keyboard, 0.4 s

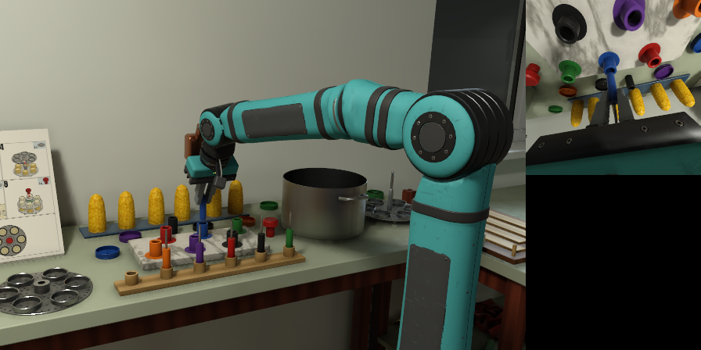R -130 390 1306, -24 86 44, -88 0 -47, 15. Camera 505, 1 24 97, 100 -3 0

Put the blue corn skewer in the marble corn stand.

> f30 x6
